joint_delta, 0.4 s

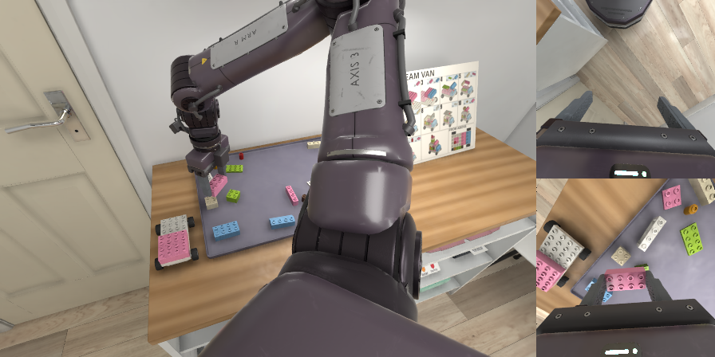R joints -21 131 1 108 -54 28 -58, 427 -427 93, 0 0 -100, 6 -100 0, 62. L joints 121 21 -115 93 -76 28 159, 504 89 140, 0 0 -100, 0 100 0, 110. Torso joints 629. Base. Head -63 43. Camera 93 -76 546, 33 -65 -69, -89 -45 0

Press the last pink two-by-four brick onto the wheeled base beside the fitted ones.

R444507600523479486741490 B500500500
